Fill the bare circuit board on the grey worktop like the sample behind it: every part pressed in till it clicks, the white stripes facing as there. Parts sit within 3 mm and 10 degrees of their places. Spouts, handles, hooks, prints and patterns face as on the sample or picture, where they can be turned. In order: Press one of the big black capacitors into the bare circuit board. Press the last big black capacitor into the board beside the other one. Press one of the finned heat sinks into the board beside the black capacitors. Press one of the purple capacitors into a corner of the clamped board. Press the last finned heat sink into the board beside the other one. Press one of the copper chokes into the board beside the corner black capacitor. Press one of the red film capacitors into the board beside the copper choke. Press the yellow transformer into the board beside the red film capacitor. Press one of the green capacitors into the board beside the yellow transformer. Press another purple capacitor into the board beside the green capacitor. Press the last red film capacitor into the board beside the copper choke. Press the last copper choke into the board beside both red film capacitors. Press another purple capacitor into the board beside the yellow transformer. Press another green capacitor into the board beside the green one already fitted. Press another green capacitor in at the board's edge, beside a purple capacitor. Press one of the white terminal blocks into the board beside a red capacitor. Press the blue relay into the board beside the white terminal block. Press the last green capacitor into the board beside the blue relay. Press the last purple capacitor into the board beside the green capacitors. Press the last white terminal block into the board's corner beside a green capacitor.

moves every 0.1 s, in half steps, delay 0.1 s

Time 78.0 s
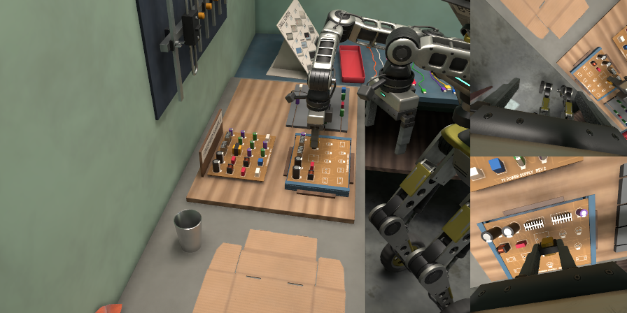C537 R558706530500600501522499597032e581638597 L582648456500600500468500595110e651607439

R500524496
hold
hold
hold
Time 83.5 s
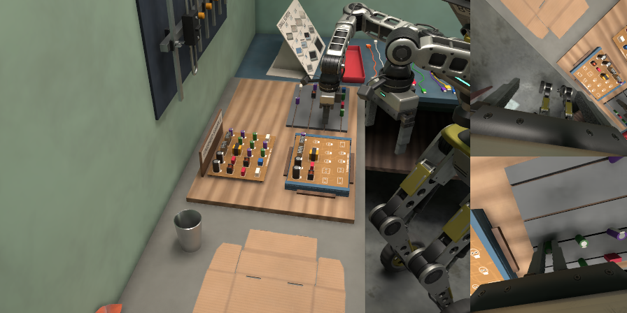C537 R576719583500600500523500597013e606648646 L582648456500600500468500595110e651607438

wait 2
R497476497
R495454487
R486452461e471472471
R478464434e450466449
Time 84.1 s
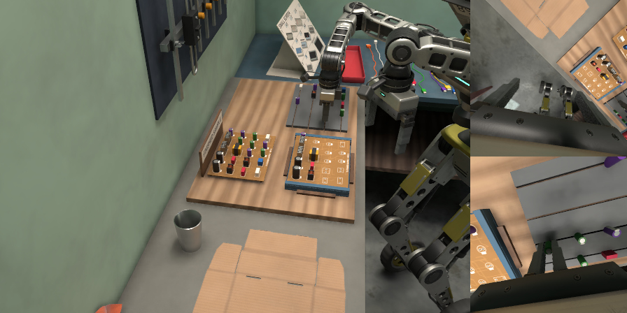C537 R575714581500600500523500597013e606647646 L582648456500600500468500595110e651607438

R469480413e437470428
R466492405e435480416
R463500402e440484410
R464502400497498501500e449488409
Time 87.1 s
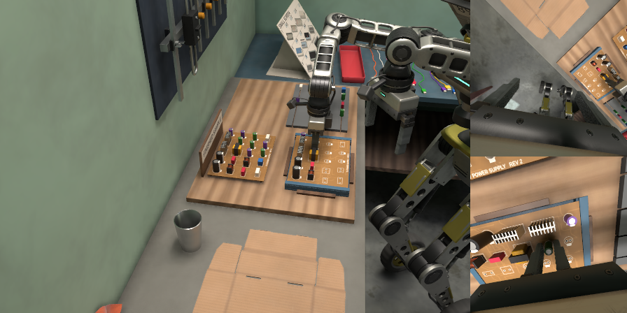C537 R561716540500600500522500598020e582643607 L582648456500600500468500595110e651608439

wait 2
R500472500
R501446503500502500500
R506438518499512502500
R510448537500526500509e518470540
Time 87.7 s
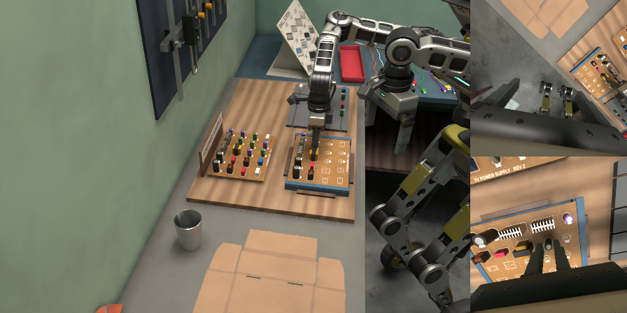C537 R561710540500600500522500597020e583641608 L582648456500600500468500595110e651607439

R515464556500548500500e523478553
R520482565500570500500e528486562
R523494570500586500500e531498565
R522498572501596498500e534502564
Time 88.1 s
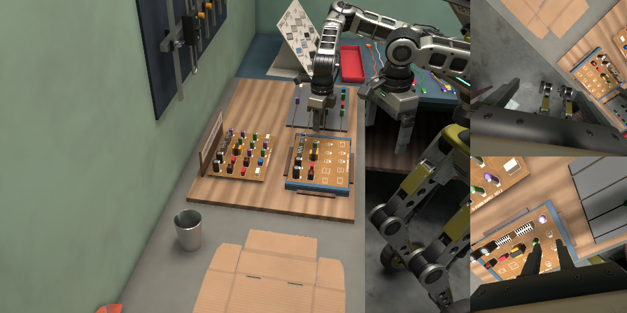C537 R564702551500600500553501585029e588636618 L582648456500600500468500595110e651607438

R522500572501602498500e538502564
R522500572500604500500e542504561
R523500570500602500500
R523502570500602500500
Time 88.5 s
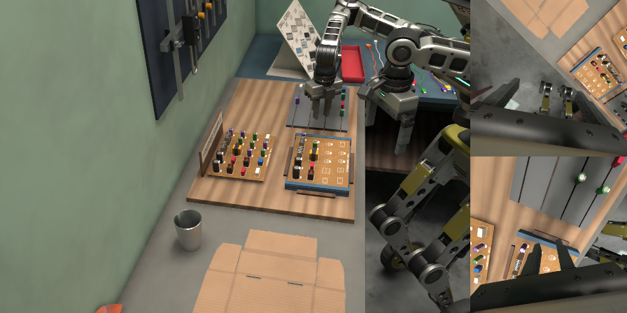C537 R568702566500600500596500528029e596637632 L582648456500600500468500595110e651607438

R520502571501602498500
R520500571501602498500
R522500572500602500500
R522500572502604501500
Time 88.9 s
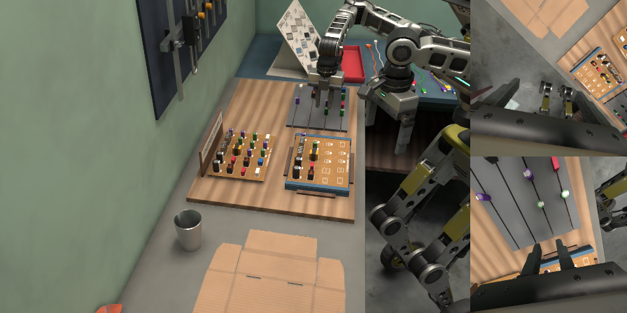C537 R573702581500600499590500456029e607642645 L582648456500600500468500595110e651607438

R523500570503604499500
R521500569501602498500
R522502572500596500500
R523506570500588500500
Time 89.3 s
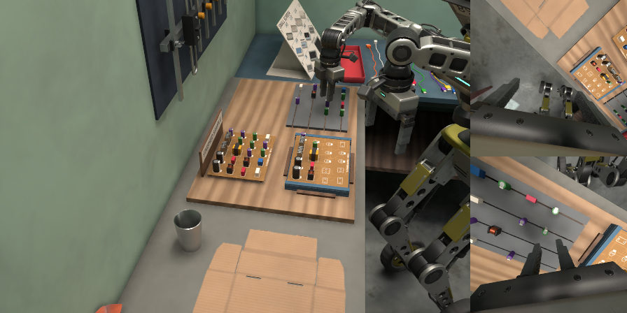C537 R578702598500600499526499404029e624652657 L582648456500600500468500595110e651607438

R521522563501570498500
R516534555501550498500e553538514
R511542535503528499500
R505542515502512501500
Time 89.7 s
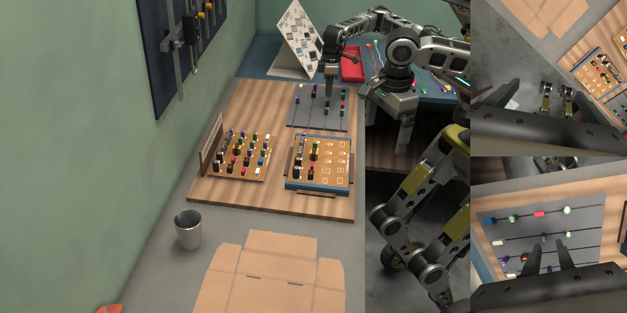C537 R582706610500600499483499401029e633658660 L582648456500600500468500595110e651607438

R501528503
R500510500
hold
hold
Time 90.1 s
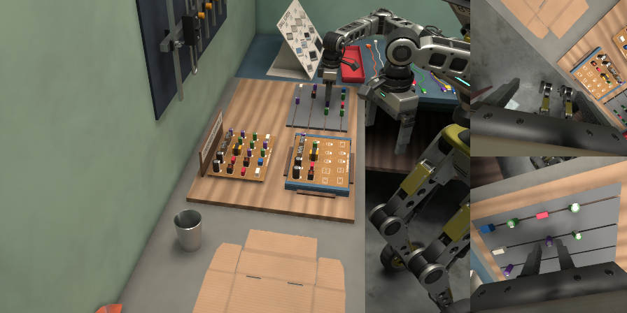C537 R582712612500600500477500403029e635659661 L582648456500600500468500595110e651607438

R498516499
R498532499
R500534500
R500524500
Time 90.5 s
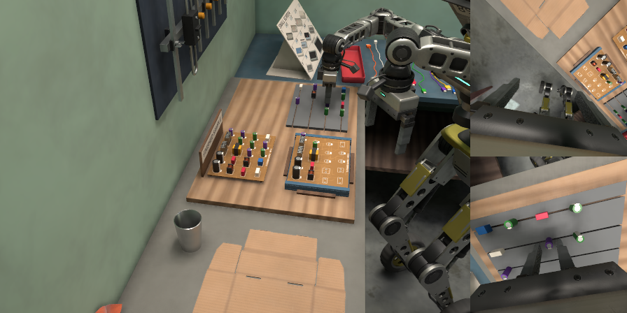C537 R582715612500600500478500403029e635659661 L582648456500600500468500595110e651607438

R500512500
hold
hold
R500500500500500500471
hold
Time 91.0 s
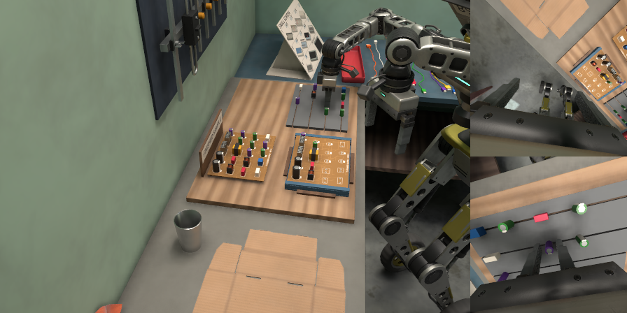C537 R582718612500600500478500403029e635659661 L582648456500600500468500595110e651607438

hold
hold
hold
hold
R501476498
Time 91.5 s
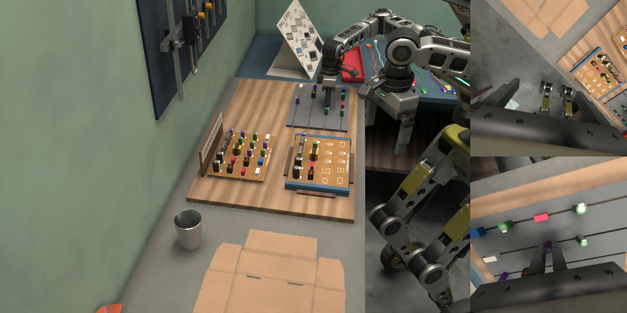C537 R582719612500600500478500403013e635659661 L582648456500600500468500595110e651607438

R498454495500496500500
R494450482500486500500
R490458468500472500500
R486470455500452500500
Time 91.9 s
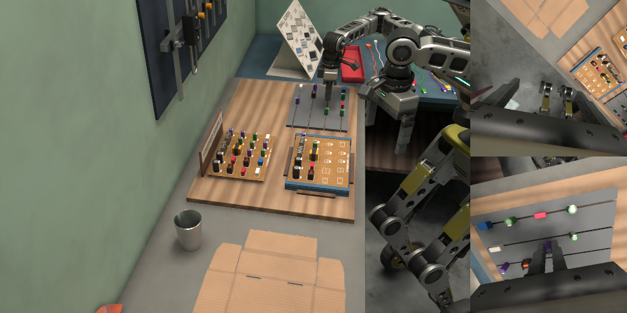C537 R582710609500600500484500401013e634658660 L582648456500600500468500595110e651607438

R483482447498432499500
R481494442498418499500
R482498440500410500500
R482500440500406500500
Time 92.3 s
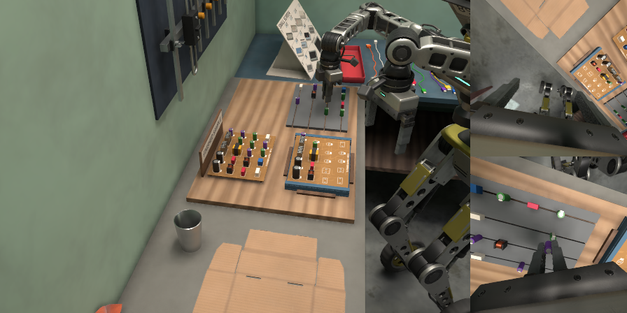C537 R578707598500600500535500407013e623652656 L582648456500600500468500595110e651607438

R481500442500404500500e444466463
R481500442500404500500e449466466
R481498442497406501500e452470460
R481500442498406499500
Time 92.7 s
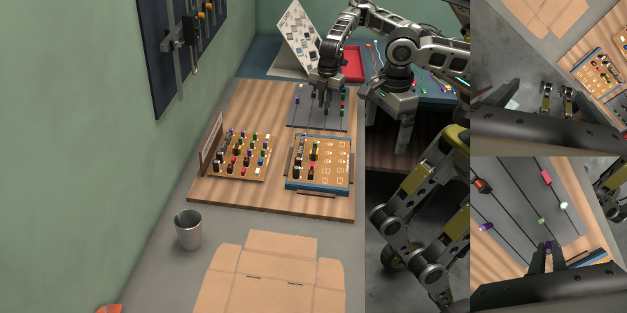C537 R574707585500600500588500452013e611645649 L582648456500600500468500595110e651607438

R481500442500404500500
R482500440500404500500
R482500440499404502500
R481500442498406499500e462486451
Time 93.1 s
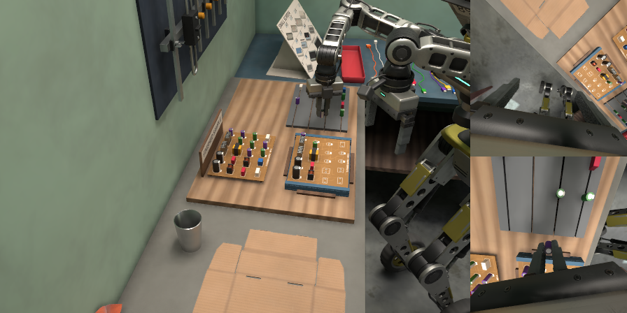C537 R570707573500600500598500519013e600641639 L582648456500600500468500595110e651607439

R481500442498406499500e464486450
R481500442500404500500e465492448
R481502442500406500500e467500449
R481508442500418500500e470500448
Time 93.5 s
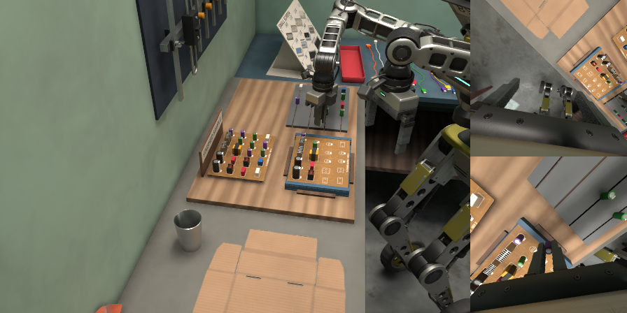C537 R566707561500600500563500578013e592638628 L582648456500600500468500595110e651607439

R483516447499434502500
R487524460499454502500
R493528475500470500500
R498520490500486500500
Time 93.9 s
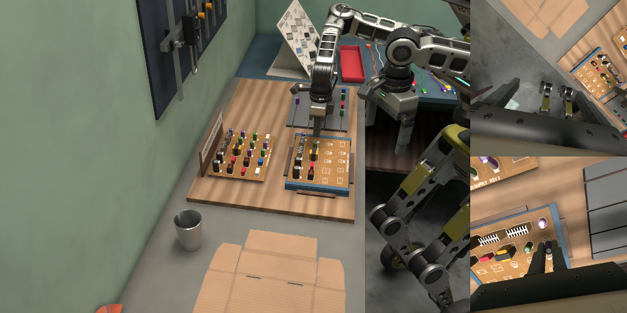C537 R563712550500600500522500597013e586640616 L582648456500600500468500595110e651607438

R499508497
hold
hold
R500506500
R500512500
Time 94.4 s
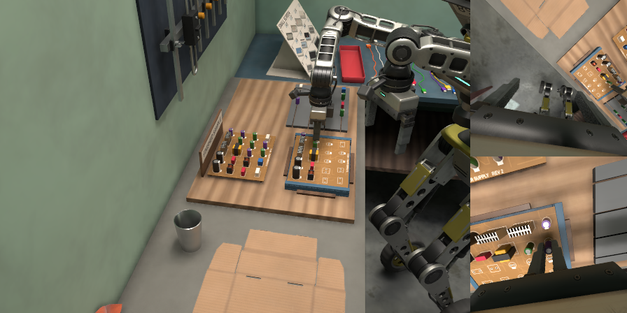C537 R563713550500600500521500598013e586641616 L582648456500600500468500595110e651607438

R500520500
R500526500
R500534500
R499542502
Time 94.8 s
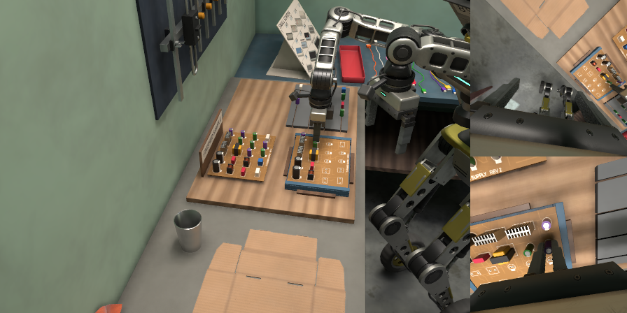C537 R563714550499600500521500598013e585642616 L583648456500600500468500595110e651607438

hold
R501536503
hold
hold
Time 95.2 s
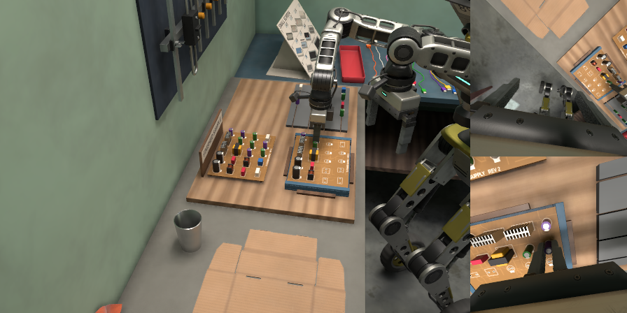C537 R563715550499600500521500598013e585642616 L583648456499600500468500595110e651607438

R499520502
R500506500
R500502500
R500502500500500500510
R500502500500500500508
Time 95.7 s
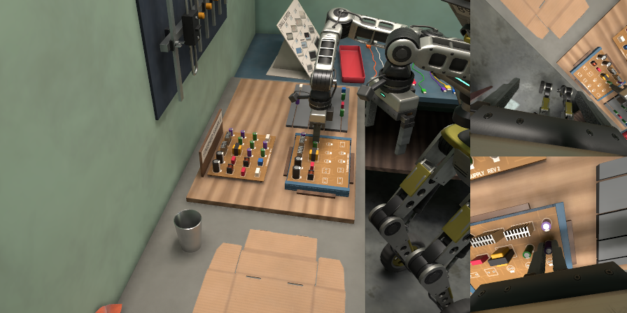C537 R563715550500600500521500598014e585642616 L582649456500600500468500595110e651608438

hold
hold
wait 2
R500474500
R503446503500500500515
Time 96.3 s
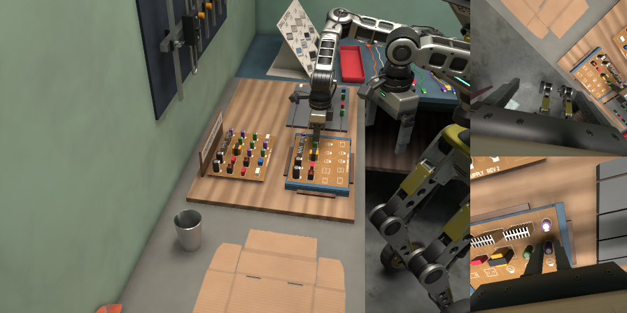C537 R563716550500600500521500598021e585642616 L582648456500600500468500595110e651607439

R511436520e518466525
R522444540
R536464565
R547484585
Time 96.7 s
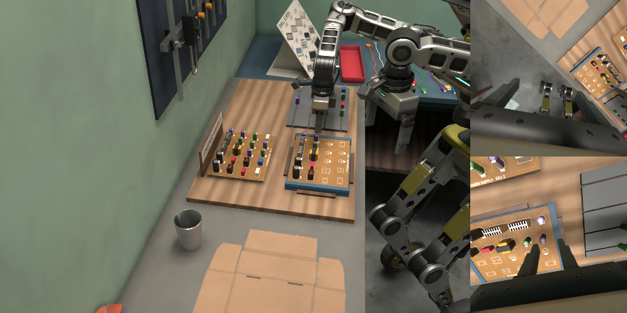C537 R565704554499600500521500598036e589637621 L582648456500600500468500595110e651607438

R552496593
R552500593
R554500594501502498500
R554500594
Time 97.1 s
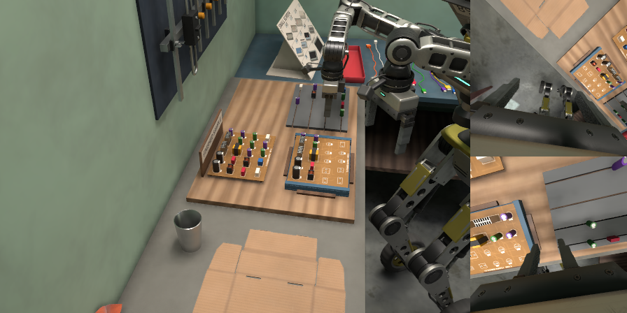C537 R575702572499600500521500598036e601640640 L582648456500600500468500595110e651607438

R554500594
R554502594
R552506593
R549512590
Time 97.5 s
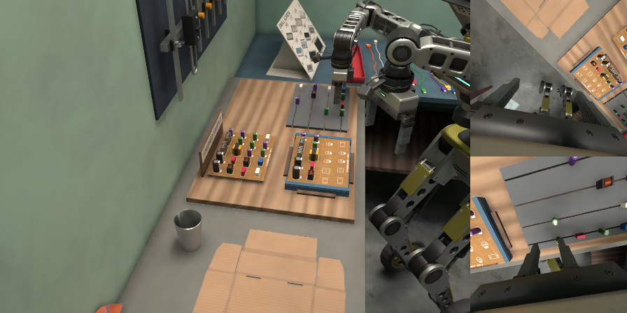C537 R587702592500600499522501598036e622651656 L582648456500600500468500595110e651607438

R539530573e597556523
R527548550
R513552525
R505544509
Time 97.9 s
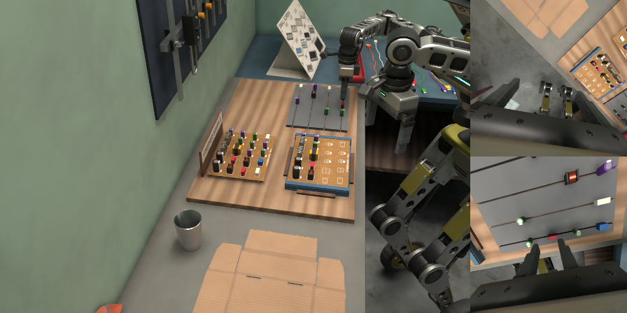C537 R595708607500600499522501598036e642662662 L582648456500600500468500595110e651607438

R500524500
R498508499500502500500
hold
hold
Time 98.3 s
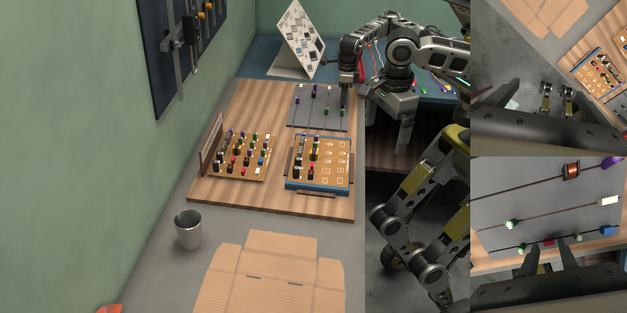C537 R596714608500600500522500598036e644662662 L582648456500600500468500595110e651607438

R502514501
R502526501
R500528500
R499520502
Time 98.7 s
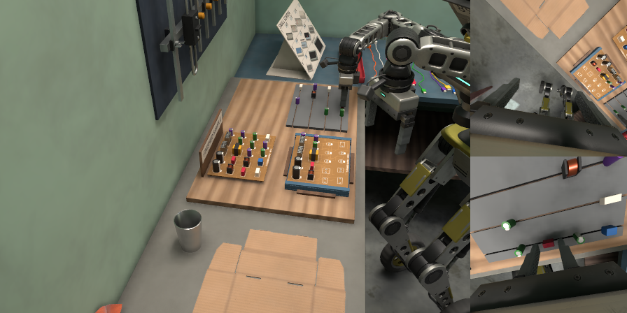C537 R596716608500600500523500597036e644662662 L582648456500600500468500595110e651607438

R500512500
hold
hold
R500500500500500500464
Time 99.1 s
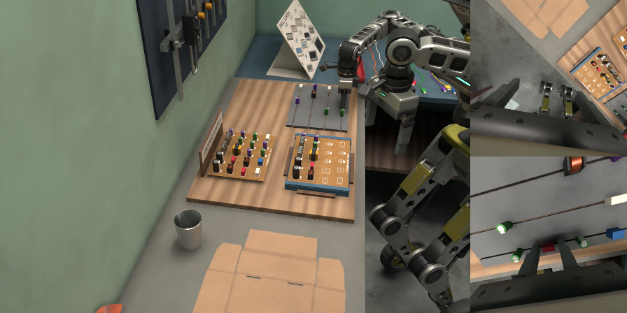C537 R596719609500600500523500597036e644662662 L582648456500600500468500595110e651607438

hold
hold
hold
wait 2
R501472498
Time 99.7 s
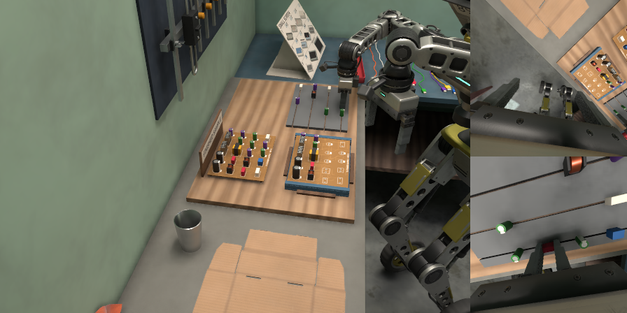C537 R596719609500600500523500597021e644662662 L582648456500600500468500595110e651607438

R499446493e492504499
R491440470e460490496
R481452442
R472472417
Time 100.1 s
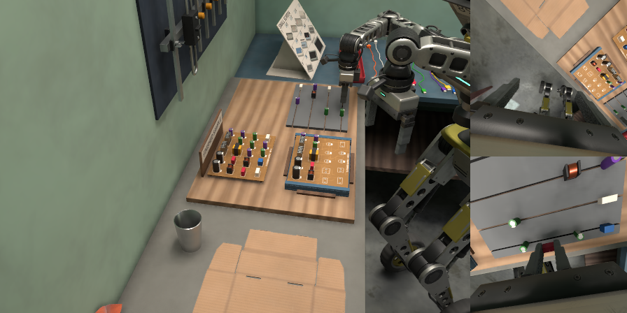C537 R595711606500600500523500597021e641661662 L583648456500600500468500595110e651607438

R468488402
R468498395
R469500394e388434427
R466500395e397444415
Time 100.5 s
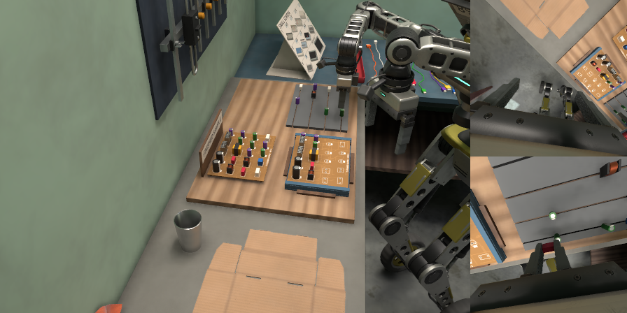C537 R589707587501600501523499597021e616649653 L582648456500600500468500595110e651607439

R466500395e408458409
R467502393e419466403
R466502395
R466500395
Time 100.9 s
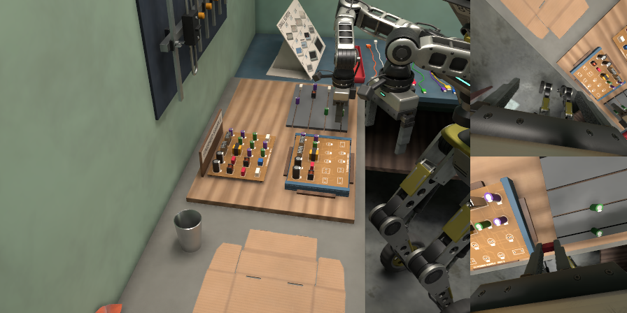C537 R581707561501600501523499597021e593637628 L582649456500600500468500595110e651607439

R466500395
R466500395
R466500395
R466500395e476498397
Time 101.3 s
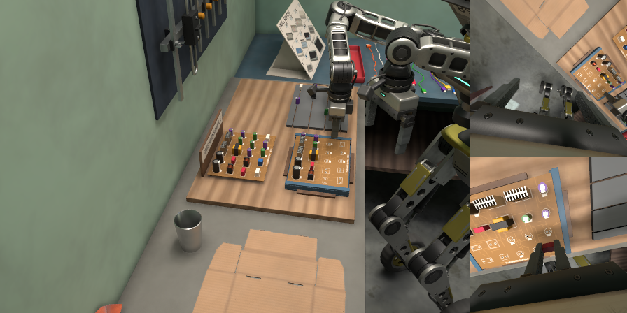C537 R575707542501600500523499597021e585636611 L582648456500600500468500595110e651607439

R466502395
R465502397
R465502397
R468510402
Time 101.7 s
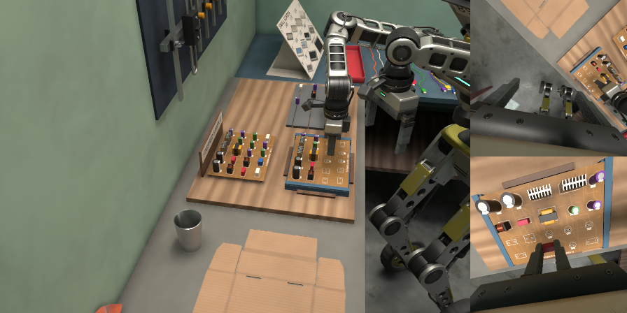C537 R569707519501600500523499597021e581637589 L582648456500600500468500595110e651607439

R471520414
R478530443
R487534473
R492524492
